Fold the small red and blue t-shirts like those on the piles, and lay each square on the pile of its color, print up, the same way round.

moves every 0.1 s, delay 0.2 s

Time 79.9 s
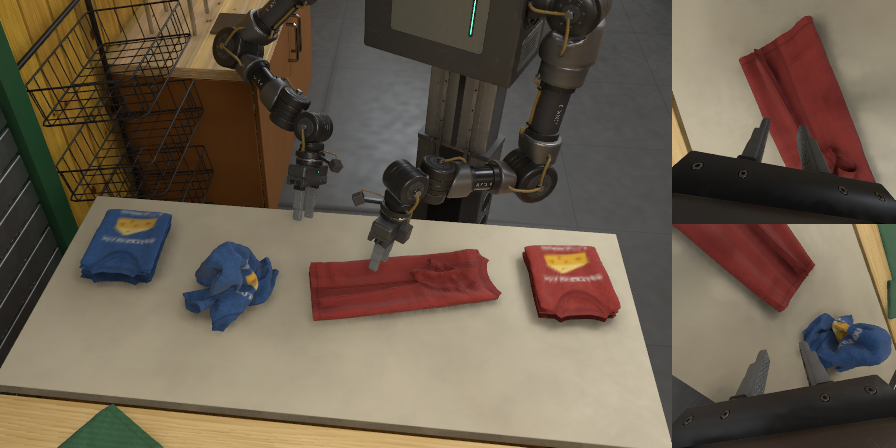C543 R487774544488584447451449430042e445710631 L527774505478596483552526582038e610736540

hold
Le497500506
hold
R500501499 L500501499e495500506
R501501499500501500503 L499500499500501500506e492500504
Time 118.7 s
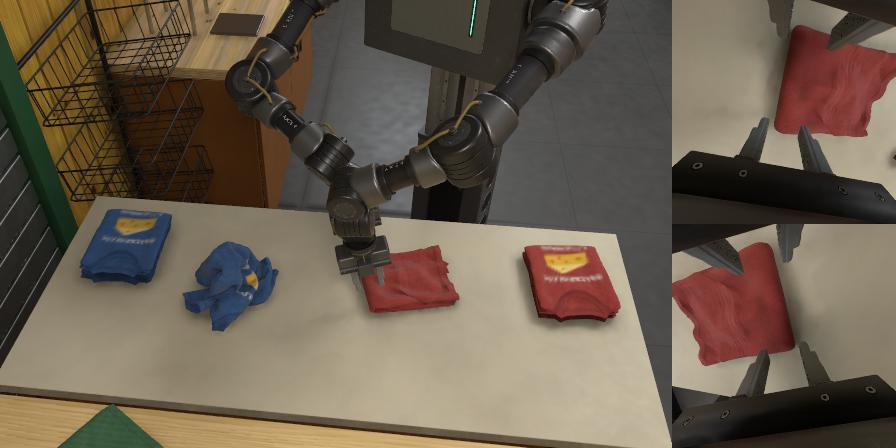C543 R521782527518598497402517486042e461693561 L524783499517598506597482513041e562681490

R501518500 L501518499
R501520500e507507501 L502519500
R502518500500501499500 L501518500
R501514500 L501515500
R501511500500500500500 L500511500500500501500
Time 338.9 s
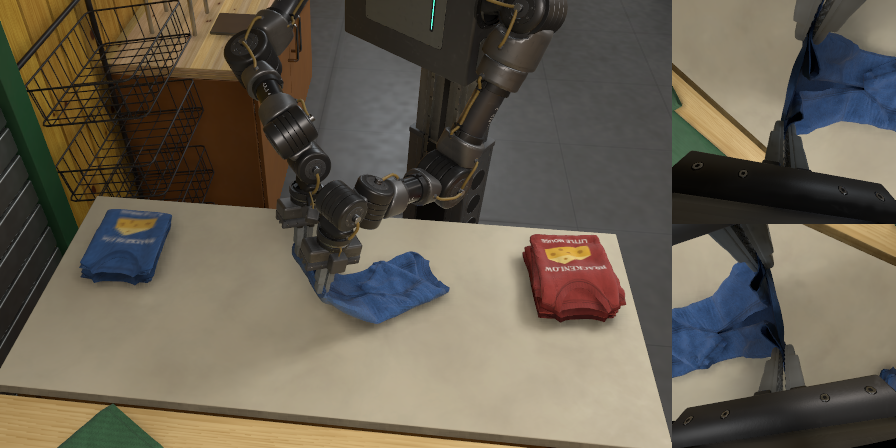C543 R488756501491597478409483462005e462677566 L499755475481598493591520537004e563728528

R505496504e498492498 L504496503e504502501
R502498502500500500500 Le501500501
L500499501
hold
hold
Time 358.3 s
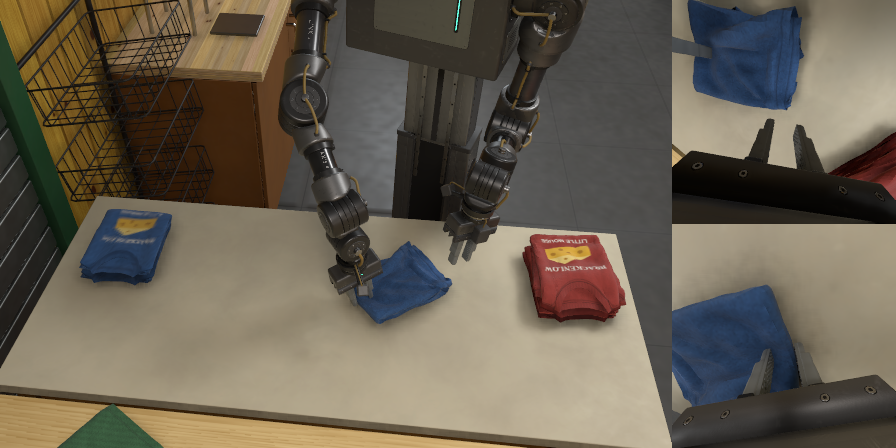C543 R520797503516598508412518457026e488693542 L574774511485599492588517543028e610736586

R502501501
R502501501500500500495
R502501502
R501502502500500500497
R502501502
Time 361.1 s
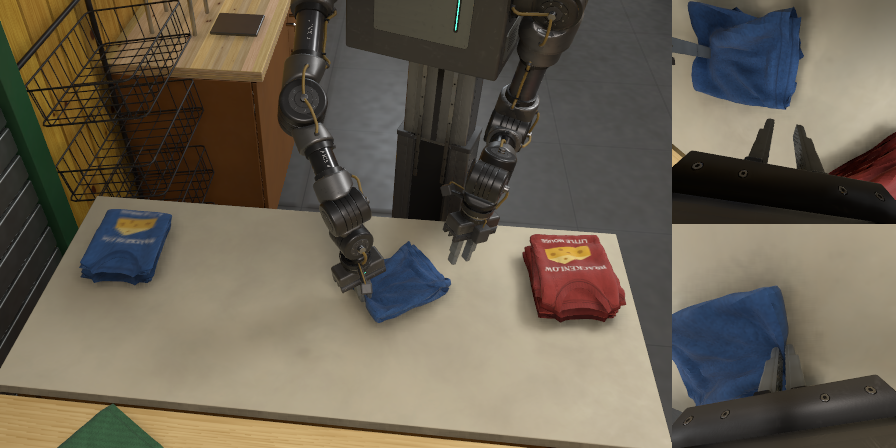C543 R522797504516598508412518456006e487692542 L574774511485599492588517543028e610736586

R502478501498501503500
R502472502498500504500
R502470502498500504500
R501468500498500504500
R500468500498500504500
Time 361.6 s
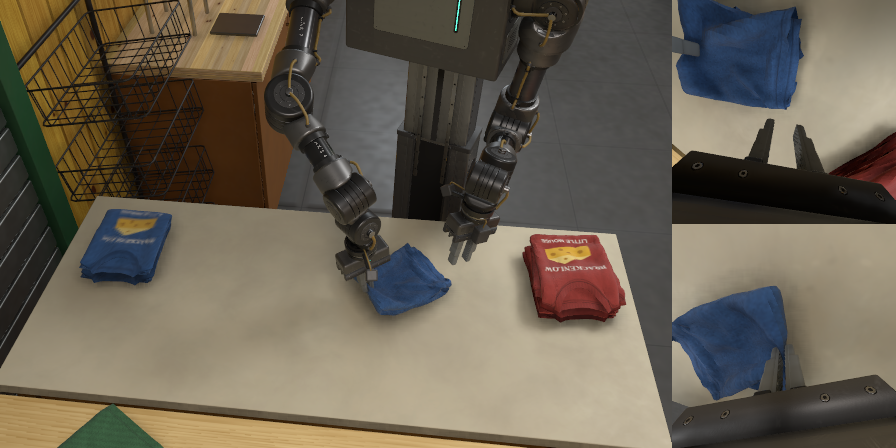C543 R523786504510599505411511456006e479687540 L574774511485599492588517543028e610736586

R498469499498498504500e494479492
R497469498498497504500e495476491
R496469498499497504500e497472490
R495469497499497504500e499465488
R493469496498497504500e499463489
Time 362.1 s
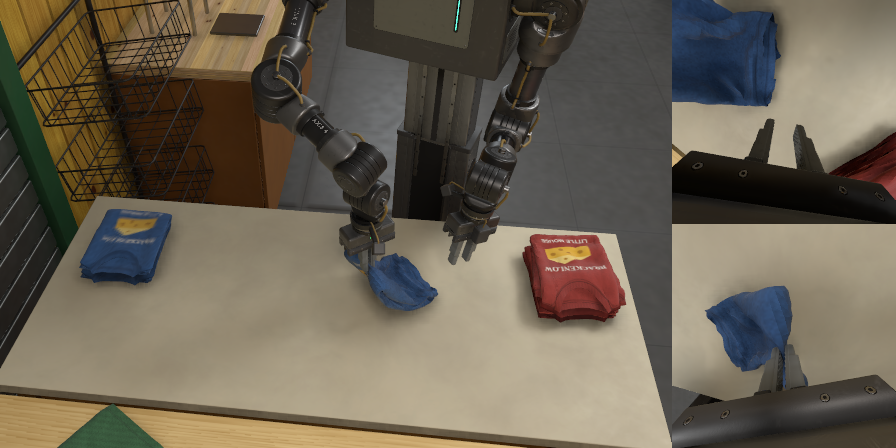C543 R522769504502600500411502454006e476675536 L574774511485599492588517543028e610736586

R492470496498497504500e499464491
R490471496498496504500e499465493
R487472496498495505500e495469497
R483474495498493504500e490475500
R480476495498491503500e489473500
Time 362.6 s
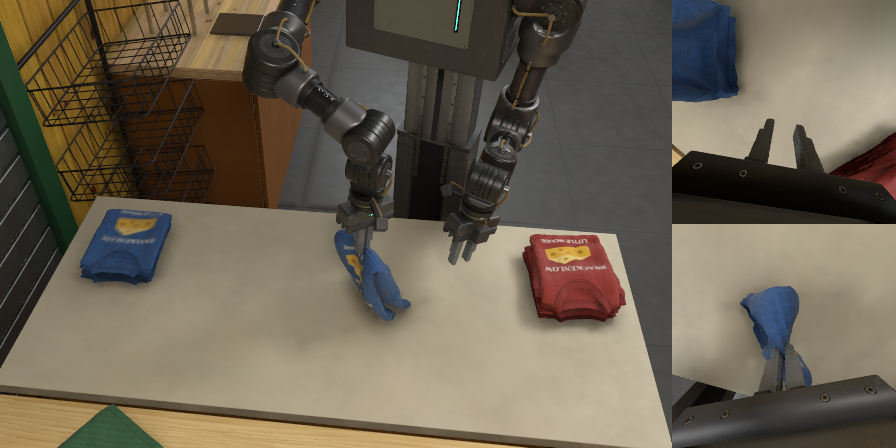C543 R518752502495600496415494448006e474656532 L574774511485599492588517543028e610736586

R477479495498491502500e487470501
R474481495498492502500e483474504
R473483495498493502500e481480506
R472486495499493502500 Le502500499
R471489496499493502500
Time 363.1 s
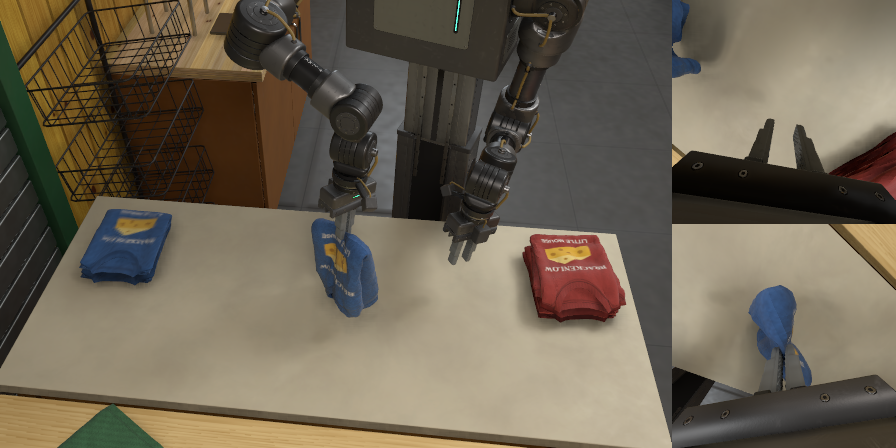C543 R506740499491599491424487436005e466642533 L574774511485599492588517543028e610735586

R471490495499494502500
R474491495498495502500
R478494497499495502500
R484496498499496501500
R489497498
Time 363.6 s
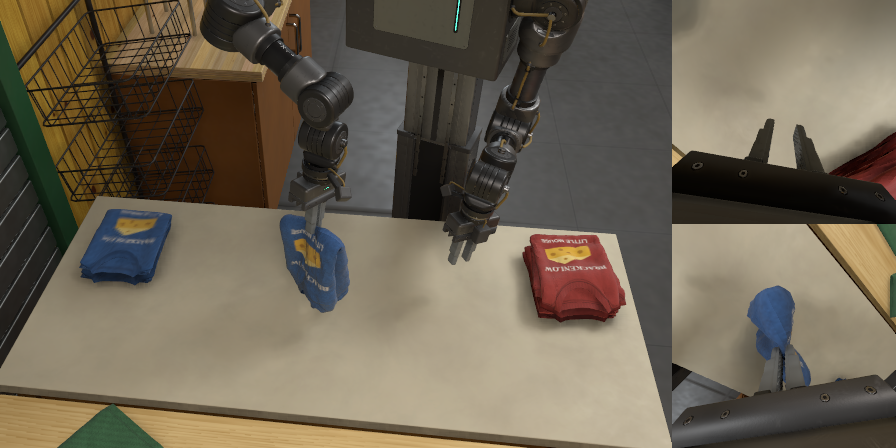C543 R491735496488599488432483429005e457638538 L574774511485599492588517543028e610736585

R495499499
hold
hold
hold
hold
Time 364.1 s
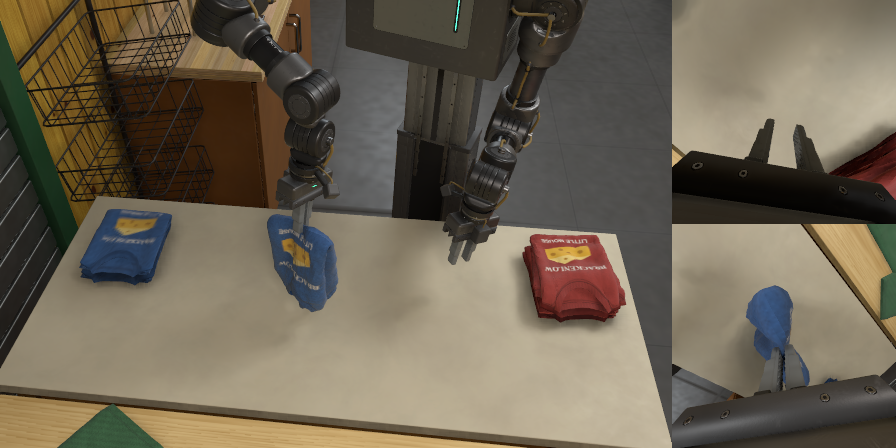C543 R487734496488598487434482427005e454637539 L574774511485599492588517543028e610736585

hold
R500499501500499500500
hold
L500500500
R500500500
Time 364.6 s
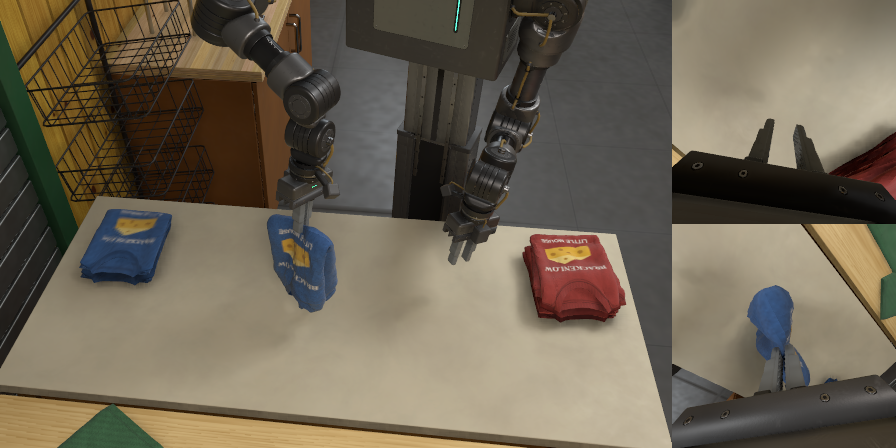C543 R487734496488598487434483427005e454637539 L574774511485599492588517543028e610736585

hold
hold
hold
hold
hold
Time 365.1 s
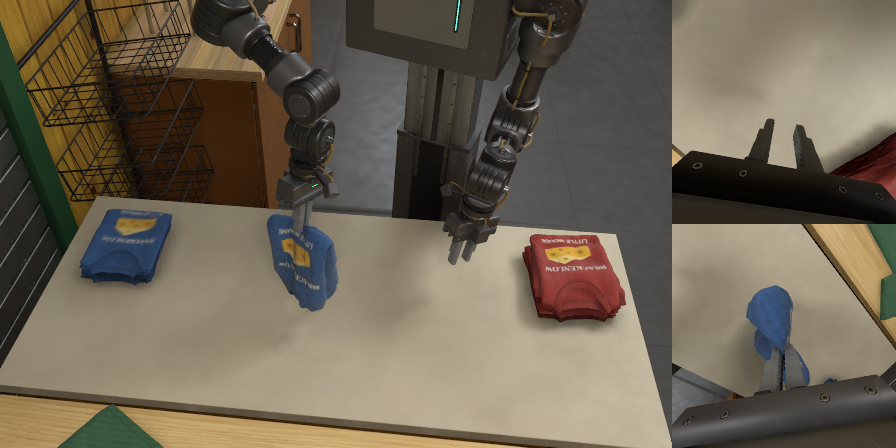C543 R487734496488598487434483427005e454637539 L574774511485599492588517543028e610736585

hold
hold
hold
hold
hold
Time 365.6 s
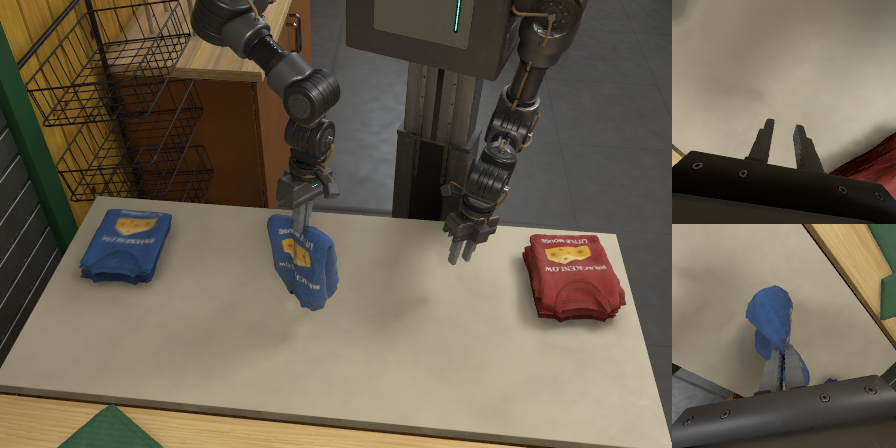C543 R487734496488598487434483427005e454637539 L574774511485599492588517543028e610736585

hold
hold
hold
hold
hold
hold
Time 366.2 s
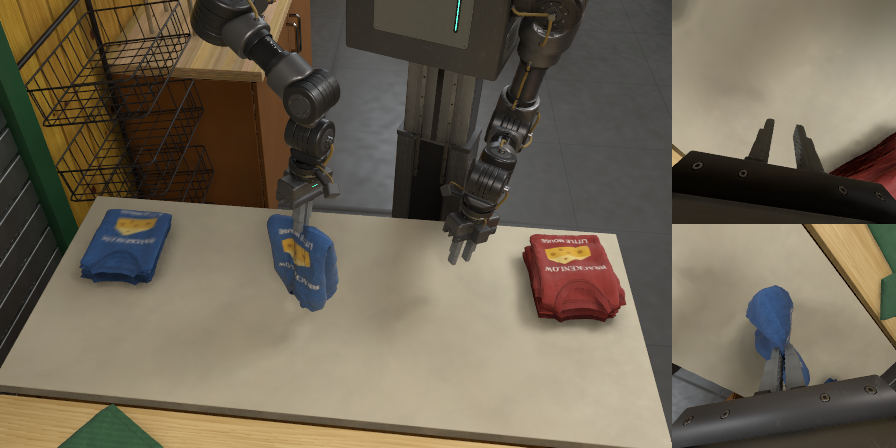C543 R487734496488598487434483427005e454637539 L574774511485599492588517543028e610736585

R498498500501499500500
R495497500501497499500
R492496500502496498500
R490495501503495498500
R489493501504494498500e493491505
R488493501505493497500e493491505
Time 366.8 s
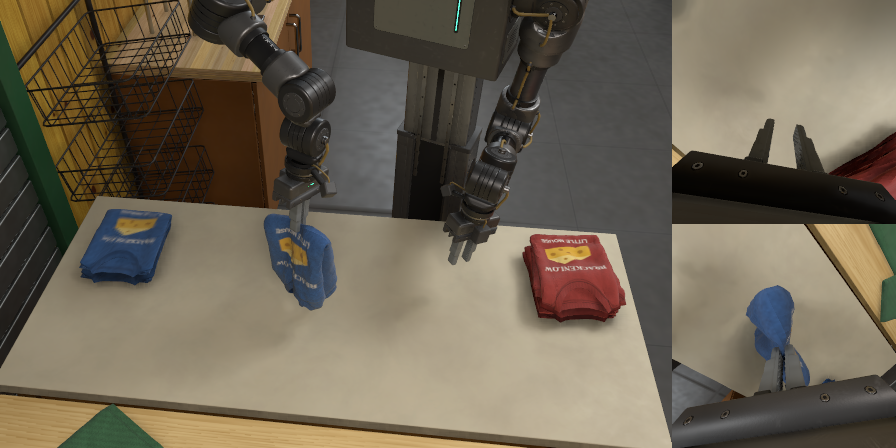C543 R485733496491599489437486424005e452636541 L574774511485599492588517543028e610736585

R487493501505493497500
R487494501505493497500
R486494501504493497500
R486495502504493497500
R486496502505493497500
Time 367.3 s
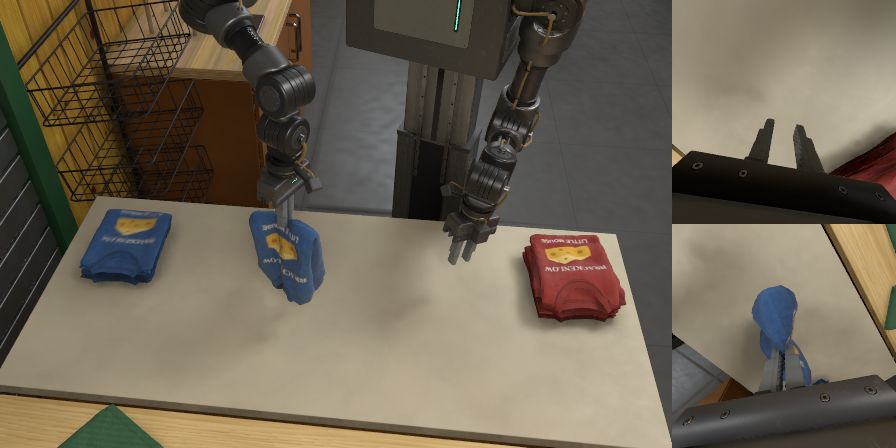C543 R478730496497600497447496415005e448632543 L574774511485599492588517543028e610736585

R487496502505493498500
R487496502504493498500
R487497502505493497500
R486498502505493498500
R485498502505493499500
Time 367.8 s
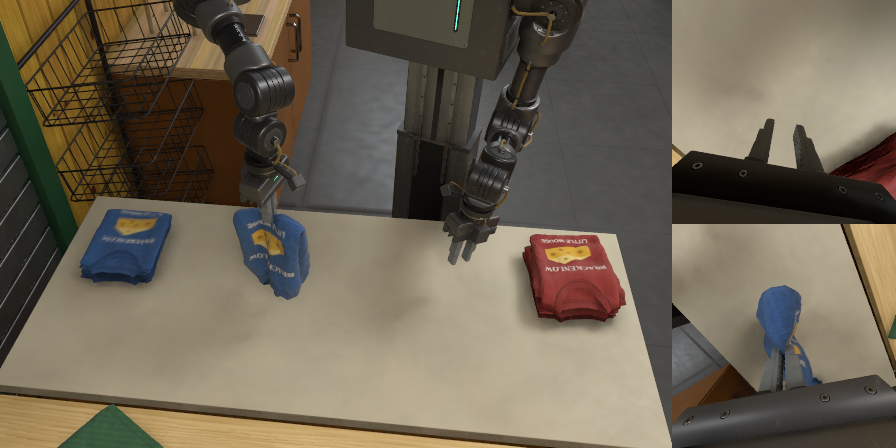C543 R471728497502600505458505409005e446631544 L574774511485599492588517543028e610736585

R485498502505493499500
R486499502505492499500
R486499503505492499500
R486498503506493499500
R485498503506493499500
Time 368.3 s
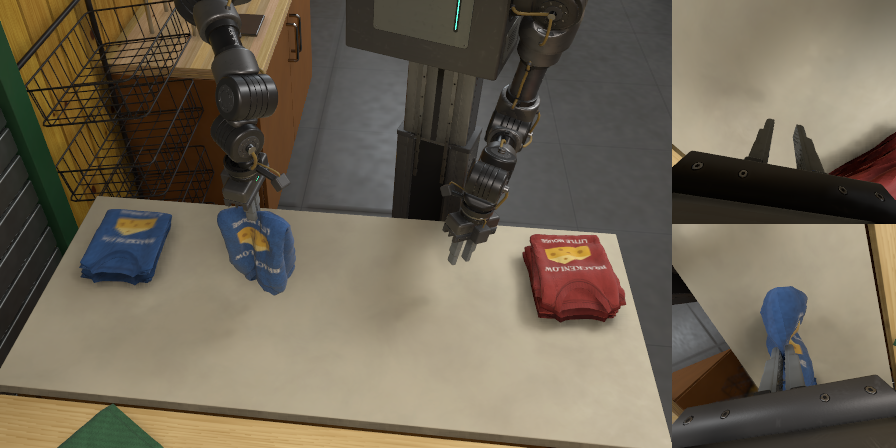C543 R463727499503599515471515405005e449631543 L574774511485599492588517543028e610736585

R485499502505493499500
R485500503505493499500
R485500503505493499500
R486499503505494499500
R489499502504495499500
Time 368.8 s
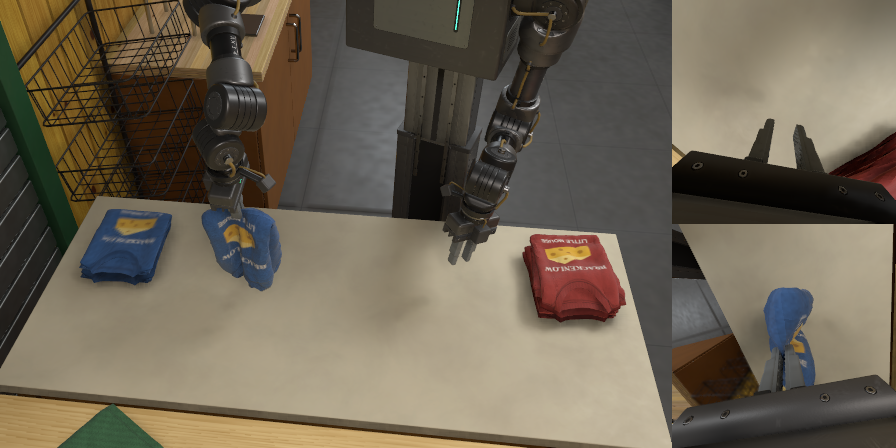C543 R455726500503597525484525405005e455632539 L574774511485599492588517543028e610736585

R492499502503496499500
R495499501502497500500
hold
R500500501
R500500501
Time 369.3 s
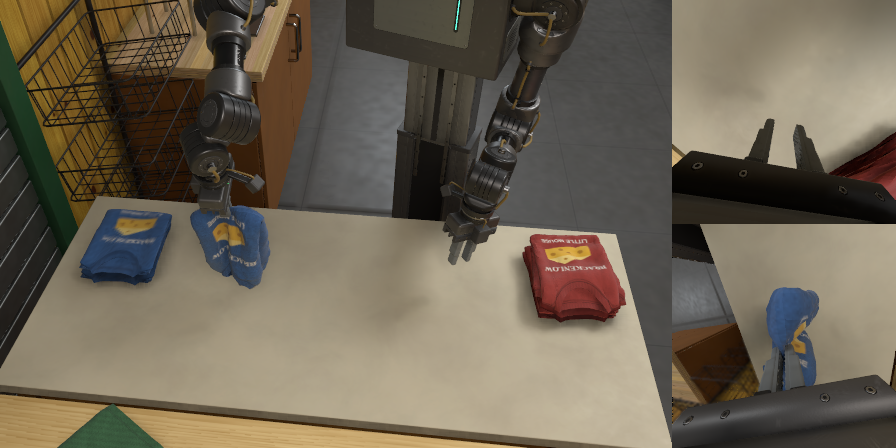C543 R450726501502595531492531405005e459634537 L574774511485599492588517543028e610736585

hold
hold
hold
hold
hold
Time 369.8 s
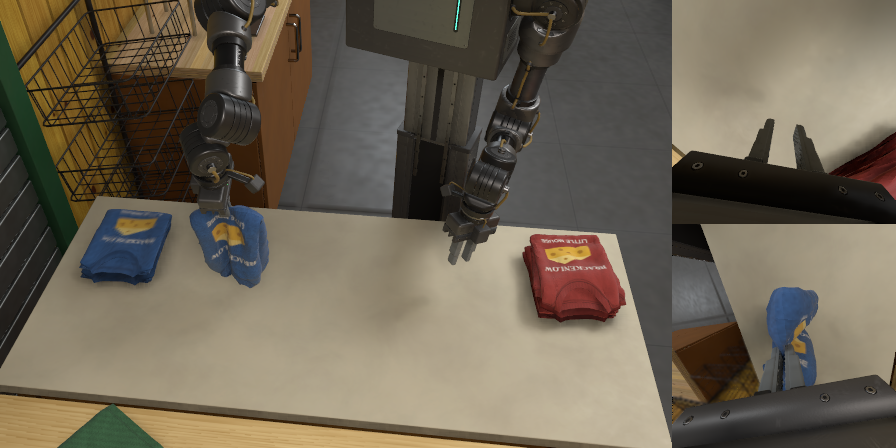C543 R450726501502595531492531405005e458634537 L574774511485599492588517543028e610736585

R500500500500500499500
hold
hold
hold
hold
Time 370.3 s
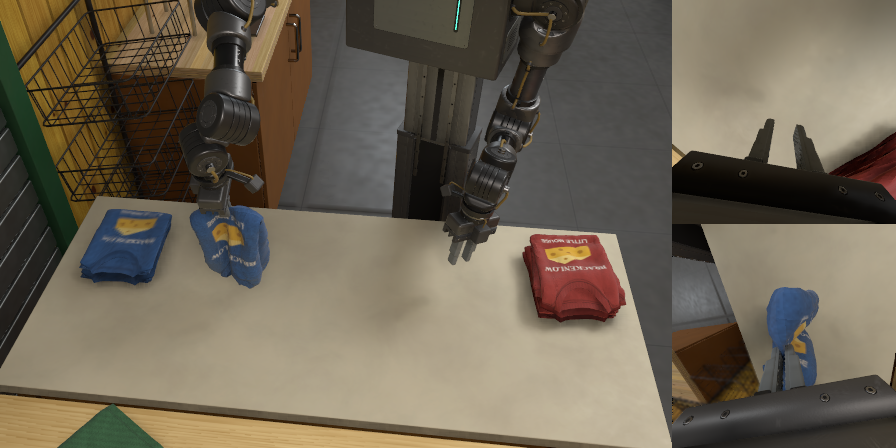C543 R450726501503595531492531405005e458634537 L574774511485599492588517543028e610736585

hold
hold
hold
hold
hold
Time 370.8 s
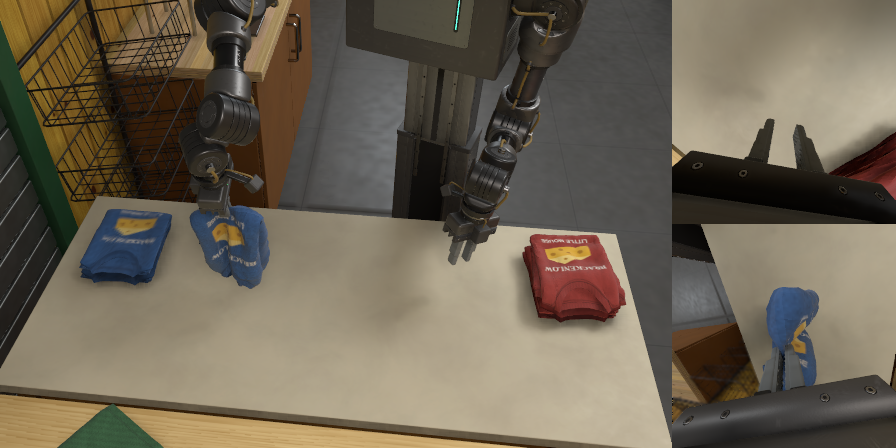C543 R450726501503595531492531405005e458634537 L574774511485599492588517543028e610736585

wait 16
R499500498498500500500
R498500494496500501500
R497500490493500501500
R496501488491500500500
R494502486490500500500
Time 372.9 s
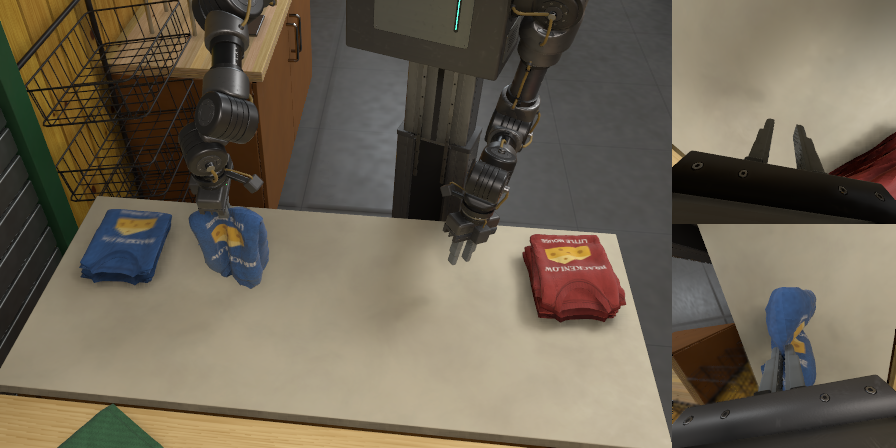C543 R449726499502596527491527404005e456633539 L574774511485599492588517543028e610736585

R494503485489500501500
R494503484489500501500e481505511
R494503484488500501500e480508512
R494505484488500501500
R494505485488500501500
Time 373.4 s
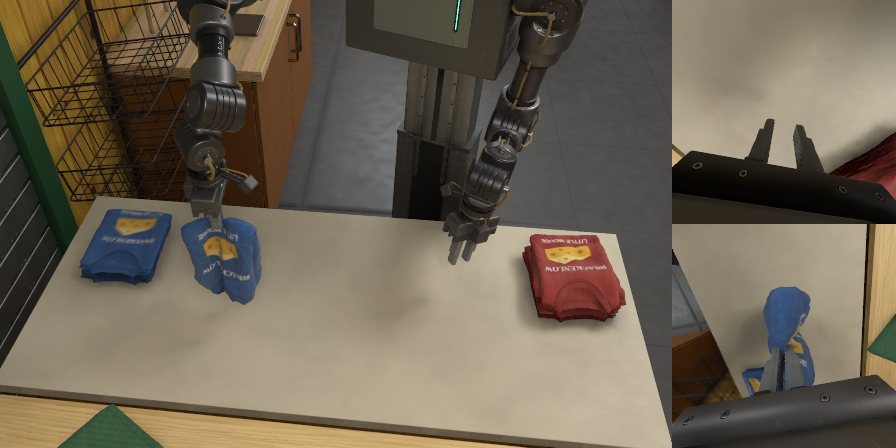C543 R446728491501600508491508401005e447634544 L574774511485599492588517543028e610736585

R495505485488500500500
R494505485488500501500
R494507485488500501500
R494508485488500501500
R494510484488500501500
